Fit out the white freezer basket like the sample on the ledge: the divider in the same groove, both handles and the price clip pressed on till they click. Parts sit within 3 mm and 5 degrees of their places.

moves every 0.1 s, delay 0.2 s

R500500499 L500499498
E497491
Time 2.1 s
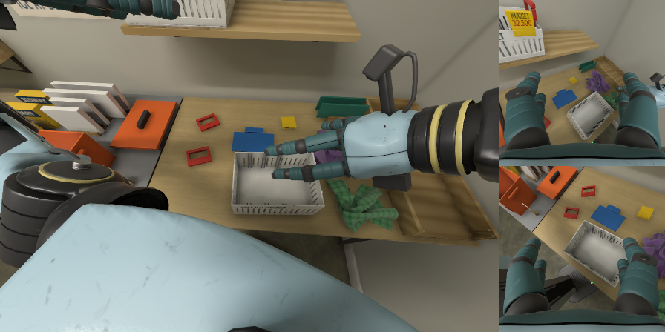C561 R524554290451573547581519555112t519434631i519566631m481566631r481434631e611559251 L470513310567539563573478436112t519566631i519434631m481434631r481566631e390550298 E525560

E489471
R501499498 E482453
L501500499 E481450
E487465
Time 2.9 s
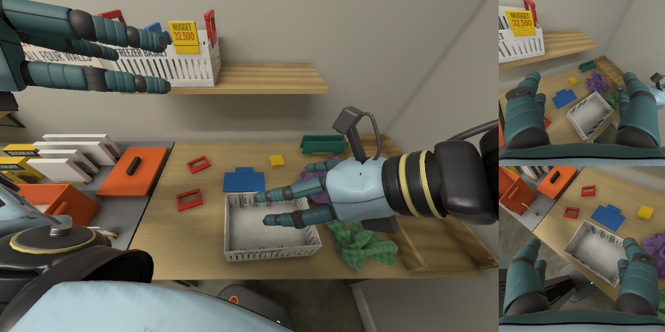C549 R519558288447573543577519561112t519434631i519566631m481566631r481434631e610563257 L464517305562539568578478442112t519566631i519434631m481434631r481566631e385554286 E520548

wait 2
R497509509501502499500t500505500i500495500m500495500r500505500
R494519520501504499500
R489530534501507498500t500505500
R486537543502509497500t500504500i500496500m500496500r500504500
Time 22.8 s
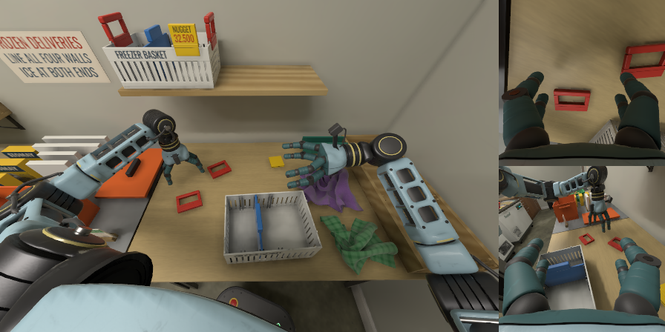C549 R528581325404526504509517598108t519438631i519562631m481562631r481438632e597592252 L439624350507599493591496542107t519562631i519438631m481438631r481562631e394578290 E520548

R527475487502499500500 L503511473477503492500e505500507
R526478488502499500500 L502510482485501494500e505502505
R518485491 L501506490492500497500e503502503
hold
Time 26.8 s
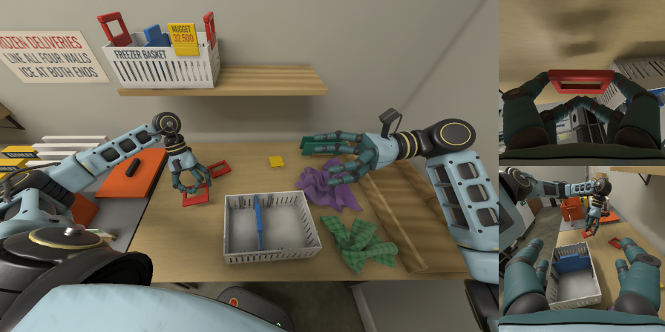C549 R545569318404527503506512599108t519438631i519562631m481562631r481438632e605587248 L456614329524589461597477508082t519547631i519449631m481495623r481505623e392571292 E520548

R506501496 L561465483523529474500
R506501496500499499500 L563470483525529474500
R506501496500499499500 L565474483526528474500
R506500497 L567479482527526475500
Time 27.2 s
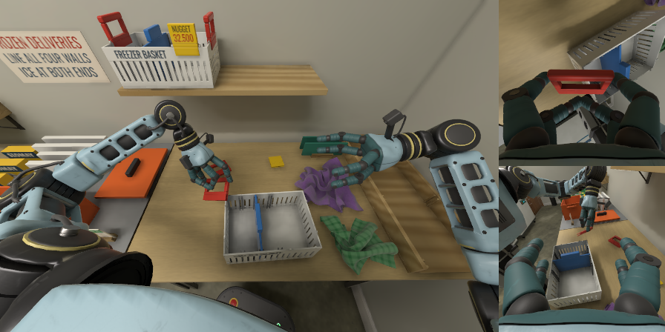C549 R547569318404528502506512599108t519438631i519562631m481562631r481438632e606587247 L476600323538588473583454467082t519547631i519449631m481495623r481505623e396574295 E520548

R507499497500500499500 L568484481528525475500e533529511
R507498497 L569491480530523476500
R508498496 L570496479530521477500
R508498496 L570503478530518479500
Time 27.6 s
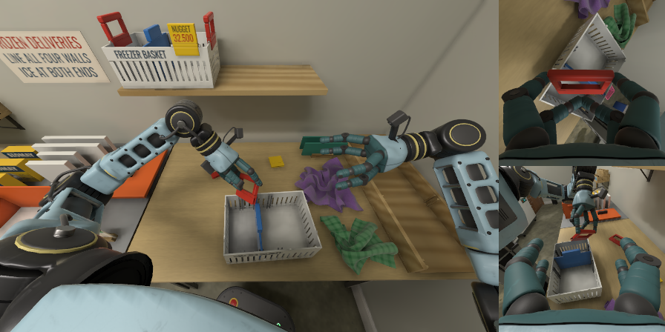C549 R550570317404529502505512599108t519438631i519562631m481562631r481438632e606586246 L499593318556581485551452429082t519547631i519449631m481495623r481505623e405583300 E520548

R508498496499501501500 L568508477530516480500
R508497496499501502500 L563514477527513483500
R509497495 L555518478524510485500
R509497495500501501500 L542521482518507489500
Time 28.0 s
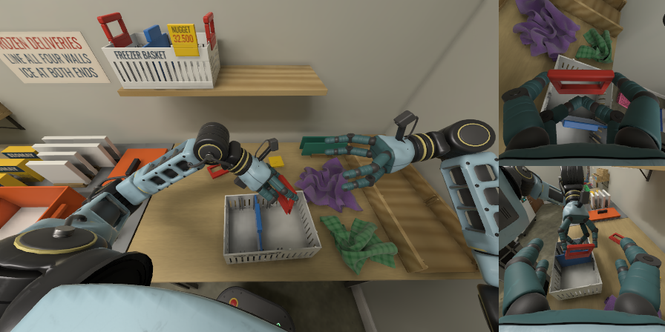C549 R552569316404529502506512599108t519438631i519562631m481562631r481438632e607586245 L524593311573568497522473406082t519547631i519449631m481495623r481505623e418593302 E520548

R508498496500501501500 L529520486512504492500
R505498497 L516514492507502496500
R502499498 L506507496503501498500
hold
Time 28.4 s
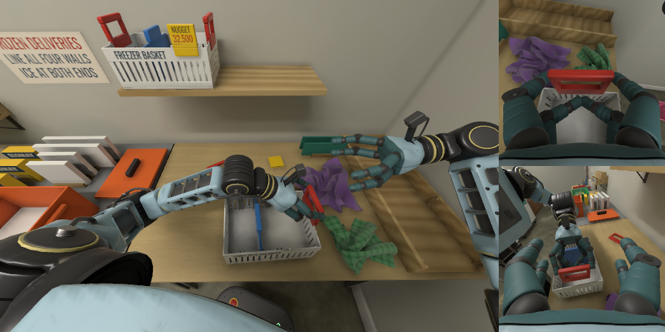C549 R556568315404527503507513599108t519438631i519562631m481562631r481438632e608586244 L540600305582557504509493401082t519547631i519449631m481495623r481505623e425600299 E520548

hold
L500500499
hold
hold
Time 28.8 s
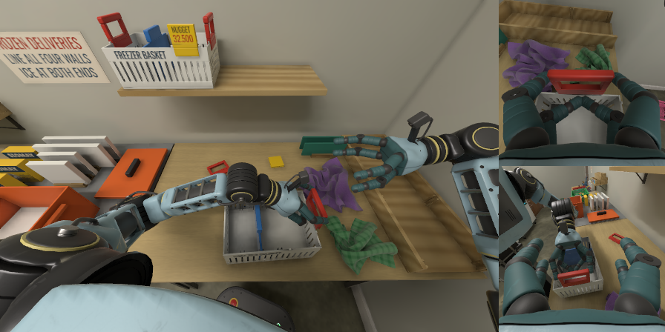C549 R556568314404527503507513599108t519438631i519562631m481562631r481438632e608586243 L542601304583556504508495400082t519547631i519449631m481495623r481505623e426601298 E520548

R498499499
hold
hold
hold
hold
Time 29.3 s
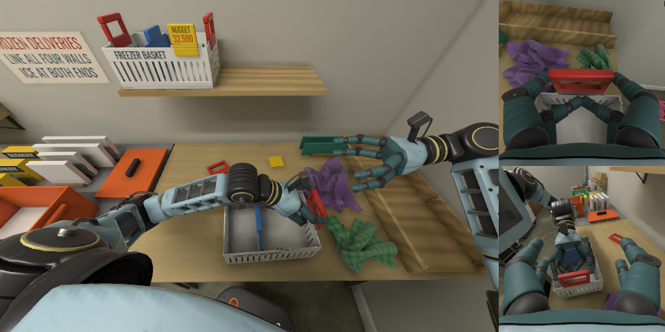C549 R556568314404527503507513599108t519438631i519562631m481562631r481438632e608586243 L542602304583556504508495400082t519547631i519449631m481495623r481505623e426601298 E520548

R499500499 L498501499
L498503500500501499500
L497505500500502499500
L498505500
L499506499
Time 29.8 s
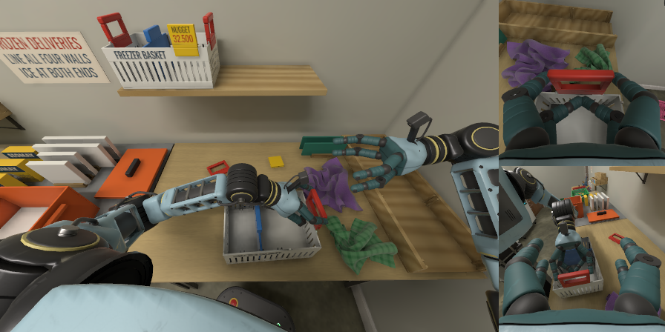C549 R556568314404527503507513599108t519438631i519562631m481562631r481438632e608586243 L542602304583555504508495400082t519547631i519449631m481495623r481505623e426601298 E520548

L499506499
L499506499
L499505499
L499505499
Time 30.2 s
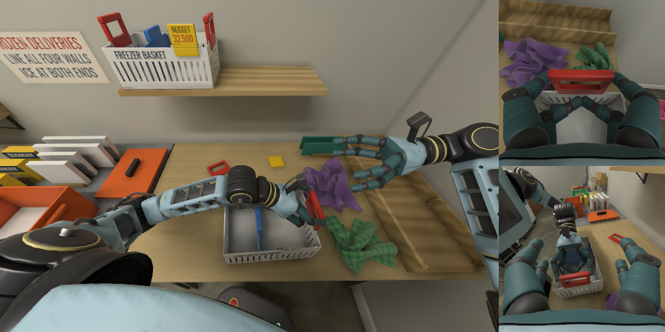C549 R556568314404527503507513599108t519438631i519562631m481562631r481438632e608586243 L542604304584555503507495400082t519547631i519449631m481495623r481505623e425601297 E520548

L499505499
L499505499
L500504501
L500503502
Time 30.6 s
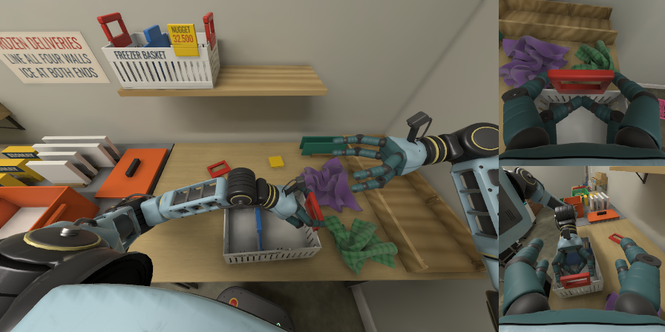C549 R556568314404527503507513599108t519438631i519562631m481562631r481438632e608586243 L542606304583555503507495400082t519547631i519449631m481495623r481505623e424602296 E520548

L499502501502500500500e501503498
L499502499503500500500
L499503497504500500500
L499503497504500500500
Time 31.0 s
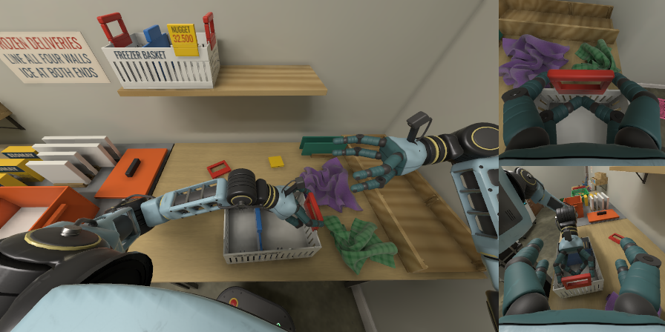C549 R556568314404527503507513599108t519438631i519562631m481562631r481438632e608586243 L542608305583555503507496400082t519547631i519449631m481495623r481505623e424602296 E520548

hold
hold
hold
L500500499
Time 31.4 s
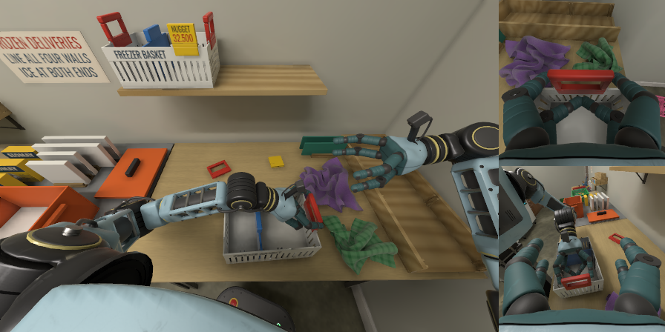C549 R556568314404527503507513599108t519438631i519562631m481562631r481438632e608586243 L542608305583555506507500400082t519547631i519449631m481495623r481505623e423603295 E520548

hold
L500502499
L499506499
L499511499
L499515499
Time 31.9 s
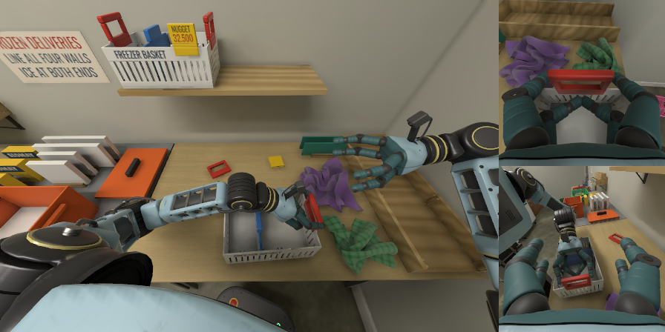C549 R556568314404527503507513599108t519438631i519562631m481562631r481438632e608586243 L542608304584555506507500400082t519547631i519449631m481495623r481505623e424603295 E520548

L500517500
hold
R500500501 L500512500
L500504500
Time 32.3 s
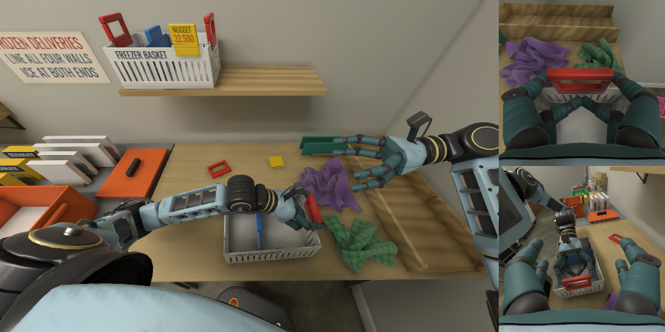C548 R556568315404527503507513599108t519438631i519562631m481562631r481438632e609586244 L542610305585553506506501400082t520547631i519449631m481495623r481505623e423603294 E520548

L500498500
L500494500
L500492500
hold
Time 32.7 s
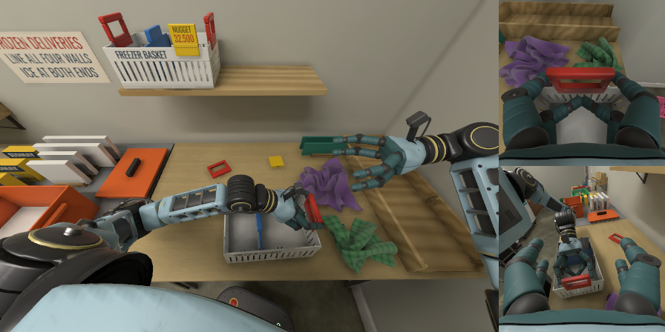C548 R556568315404527503507513599108t519438631i519562631m481562631r481438632e608586244 L542610305584554506506501400082t520547631i519449631m481495623r481505623e423603295 E520548

hold
L499497498
hold
hold
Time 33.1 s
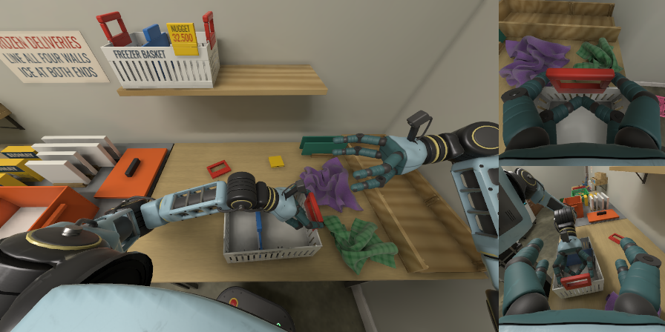C549 R556568314404527503507513599108t519438631i519562631m481562631r481438632e608586243 L542608305583555506507500400082t519547631i519449631m481495623r481505623e424602295 E520548

L500502499t500463492i500556485m500519487r500481487
L499505499t500493500i500510501m500503498r500497498
L499505499t500502500i500498500m500498500r500502500
Lt500504500i500497500m500497500r500503500
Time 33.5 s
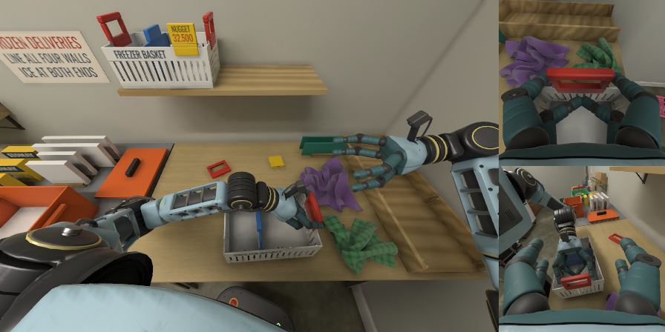C549 R556568314404527503507513599108t519438631i519562631m481562631r481438632e608586243 L542608304583555506507500400083t519547630i519448631m481495623r481505623e424602295 E520548

Lt500508501i500493501m500488503r500512503
Lt500520500i500486500m500460508r500540508
Lt500516500i500488500m500453508r500547508
Lt500507499i500493499m500460504r500540504
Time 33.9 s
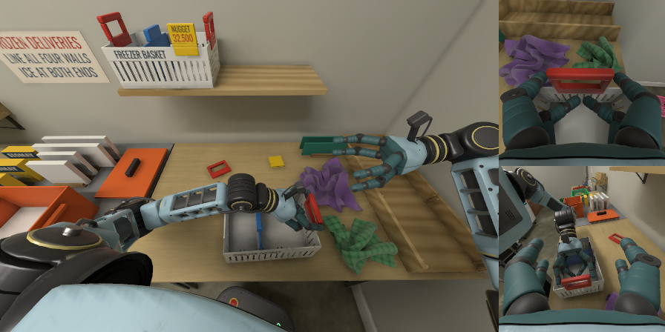C549 R556568314404527503507513599108t519438631i519562631m481562631r481438632e608586243 L542609305583555506507500400095t519554631i519442631m481488625r481512625e423603295 E520548

Lt500495500i500499500m500476499r500524499
Li500504500
L499500499t500496500i500507500m500494499r500506499
Li500506500
